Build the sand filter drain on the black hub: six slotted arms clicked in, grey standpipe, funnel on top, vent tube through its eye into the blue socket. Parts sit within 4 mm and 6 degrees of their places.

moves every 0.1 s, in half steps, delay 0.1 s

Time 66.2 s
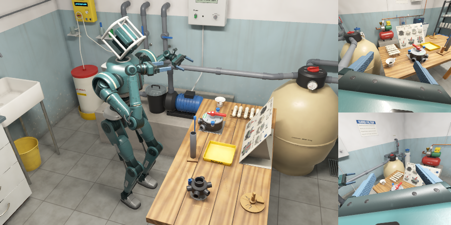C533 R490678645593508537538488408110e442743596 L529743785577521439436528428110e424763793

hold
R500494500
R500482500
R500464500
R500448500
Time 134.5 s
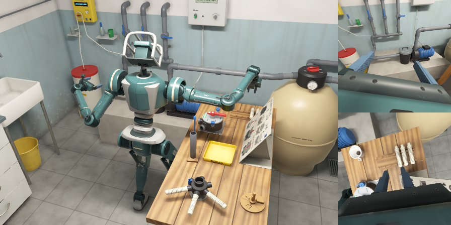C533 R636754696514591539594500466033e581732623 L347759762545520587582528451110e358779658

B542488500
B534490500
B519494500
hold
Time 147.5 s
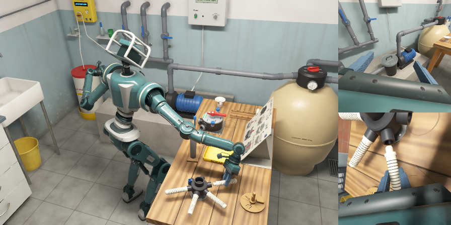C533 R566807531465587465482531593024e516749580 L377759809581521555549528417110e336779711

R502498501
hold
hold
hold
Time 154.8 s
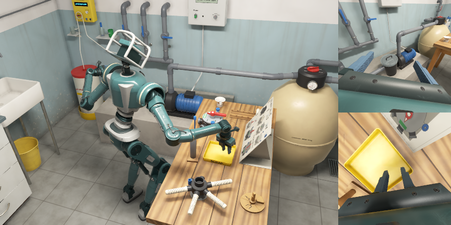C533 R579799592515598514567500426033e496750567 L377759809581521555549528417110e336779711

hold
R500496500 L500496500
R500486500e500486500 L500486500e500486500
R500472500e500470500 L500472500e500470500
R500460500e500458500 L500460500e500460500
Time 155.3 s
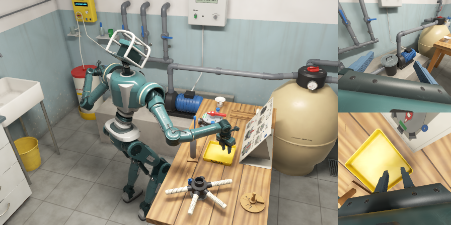C533 R579798592515598514567500426033e496749567 L377758809581521555549528417110e336778711

R500450500e500456500 L500450500e497456503
R500448500e500458500 L500448500e497454503
R500452500e500458500 L500454500e498456501
R500462500e500458500 L500462500e501460498
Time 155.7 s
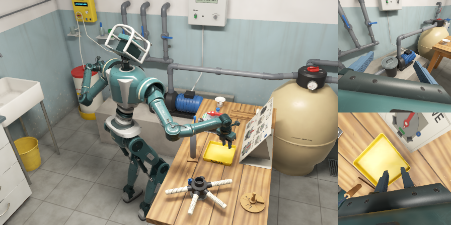C533 R579787592515598514567500426033e496740567 L377747809581521555549528417110e336768712

R500462500e500458500 L500460500e500460500
R500462500e500460500 L500460500e502460501
R500458500e500458500 L500458500e500458500
R500458500e500458500 L500460500e500458500
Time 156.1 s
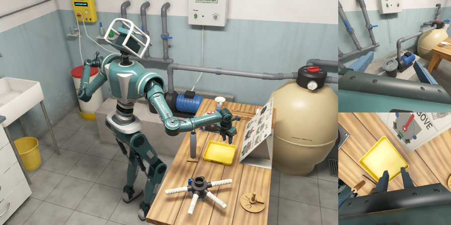C533 R579778592515598514567500426033e496731567 L377738809581521555549528417110e336759712

R500460500e500460500 L500460500e500460500
R500468500e500462500 L500468500e502464499
R500480500e500468500 L500480500e505472495
hold
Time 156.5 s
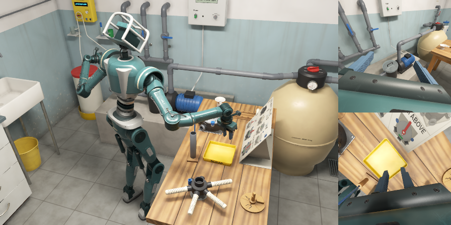C533 R579770592515598514567500426033e496722567 L377730809581521555549528417110e336751712

hold
hold
hold
hold
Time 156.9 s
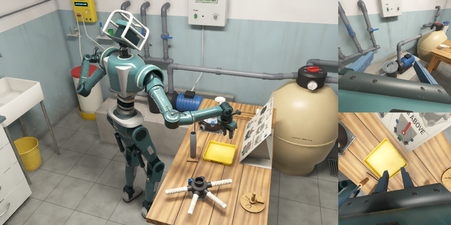C533 R579769592515598514567500426033e496720567 L377729809581521555549528417110e336749711

B502499503
B509495513
B519491527
B530486542
B539482554
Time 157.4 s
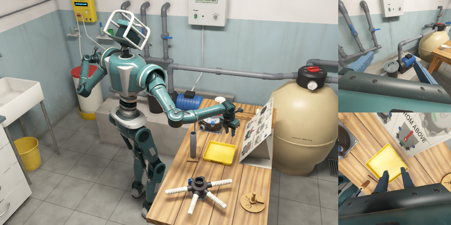C533 R585769599515598515570500429033e504720571 L375729808579520558552528419110e339749709

B546480563
B550478569
B552478573
B551478572
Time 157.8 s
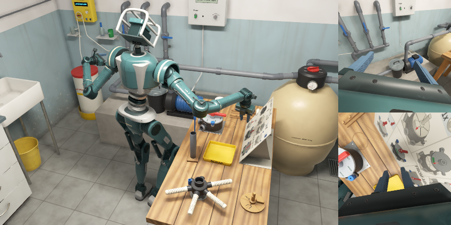C533 R616769637512598517582500442033e541720595 L371729804567520571566528430110e353749700

B548479567
B543481559
B535485549
B526489537
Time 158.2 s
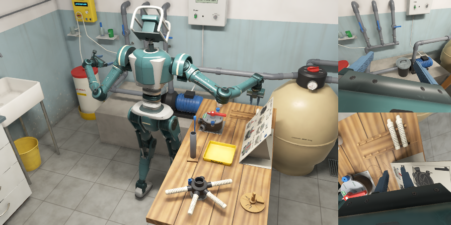C533 R641769685508598519592500460033e576720629 L367729799551521583579528445110e370749693

B515493522
hold
hold
hold
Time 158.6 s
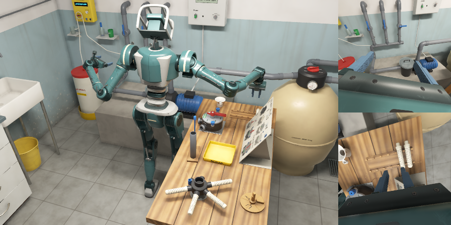C533 R647769704506598519595500467033e586720643 L365729797545521587583528451110e377749692

hold
hold
hold
hold
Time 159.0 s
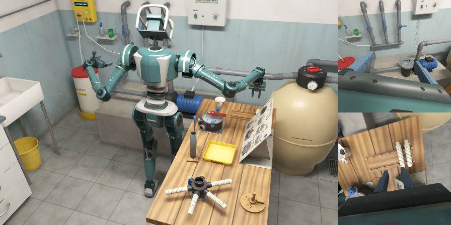C533 R647769703507598520594500467033e586720642 L365729796545521587582528451110e376749691

R506512500
R516530500
R531552502
R539568502
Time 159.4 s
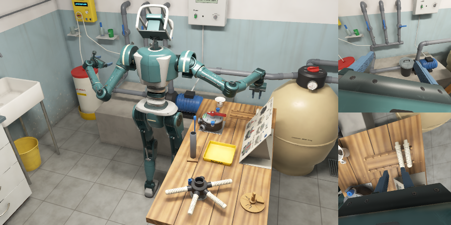C533 R648772703506598520594500467033e587720643 L365729796545521587582528451110e376749692

R546578499
R548580500
R543570501
R537558501
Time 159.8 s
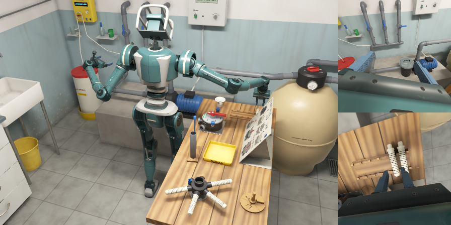C533 R658788703506598520594501467033e593719651 L365729796545521587582528451110e376749692

R532550502
R526542503
R517532505
R509518504
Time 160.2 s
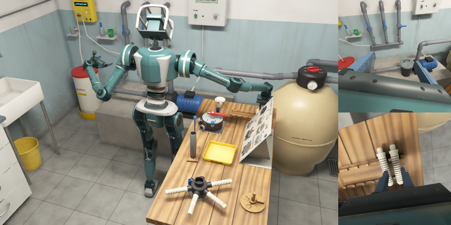C533 R665799703507598520594500466033e596724662 L365729796545521587582528451110e376749692

hold
hold
hold
hold
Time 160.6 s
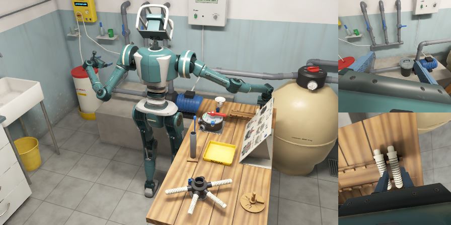C533 R666802703507598520594500466033e596726665 L365729796545521587582528451110e376749692

hold
R501500498
R499500498
hold
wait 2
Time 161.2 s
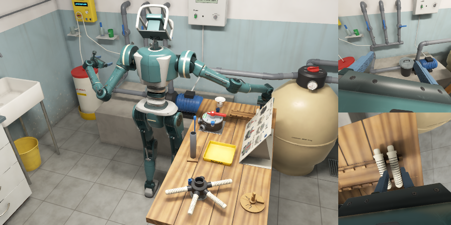C533 R666802703507598520594500466033e596726664 L365729796545521587582528451110e376749692

R501506502
R503514505
R502524507
R502530507501500498500
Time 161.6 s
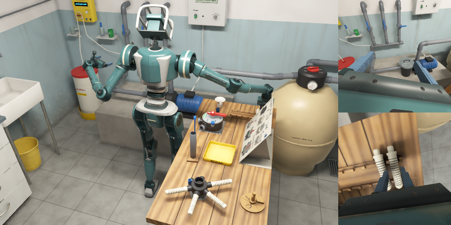C533 R666803703507598520594500466033e596727666 L365729796545521587582528451110e376749692

R501532504
R501532502
R501526502
R500518500
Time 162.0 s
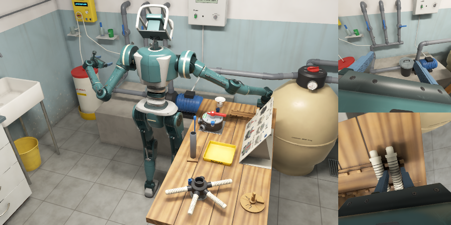C533 R667810704508598520594500466033e595731671 L365729796545521587582528451110e376749692

R500508500
R500502500
hold
hold
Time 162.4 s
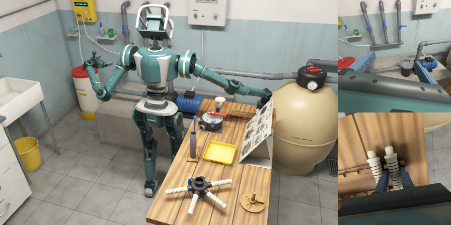C533 R667813704508598520594500466033e595733673 L365729796545521587582528451110e376749692

R500500500500500500467
R500500500
hold
hold
R500498500
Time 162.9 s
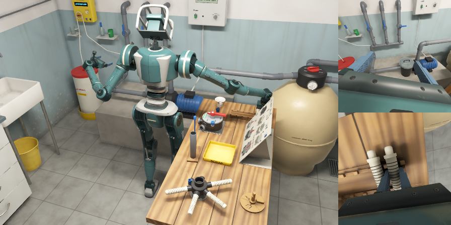C533 R667812704508598520594500466024e595733673 L365729796545521587582528451110e376749692

R500490500
R501476498
R497454497
R489434495500502500500
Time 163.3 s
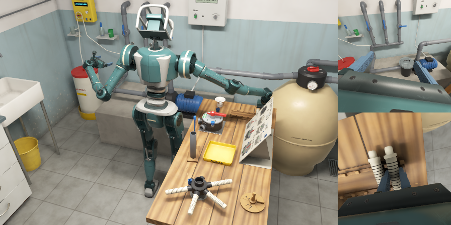C533 R667810704508598520594499466024e595731671 L365729796545521587582528451110e376749692

R479428494501506502500e498450435
R474428497501510502500e487466439
R471428492501514502500e480480441
R467426485501522502500e472488439
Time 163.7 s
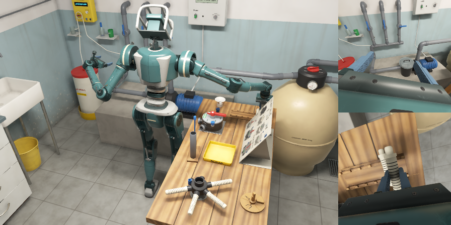C533 R663795704508598520593500462024e595722658 L365729796545521587582528451110e376749692

R464424480501528502500e469498444
R460420473501536502500e461510444
R452416463501542504500e454520447
R444418452501544504500
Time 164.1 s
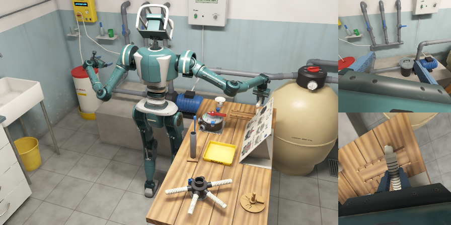C533 R655779700511597520584502445024e588721645 L365729796545521587582528451110e377749692

R442424446501544504500e445536459
R441434439503544503500e441544466
R439442434503544503500
R436450428503544505500
